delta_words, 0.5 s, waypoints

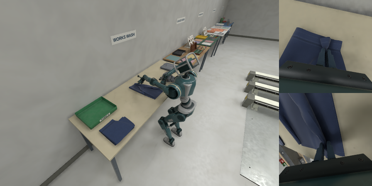R 312 1082 1447, -35 82 -45, 52 57 64, 11. L -50 1077 1578, -59 77 24, 53 14 84, 6. Base. Camera 1110, -1 62 78, 100 2 0

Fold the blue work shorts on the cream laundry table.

R right 2 up 1 away 2 tipaway 3 tipright 2 open 15 L right 2 down 1 away 3 tipaway 2 cw 1 tipright 1 open 12 B500500500
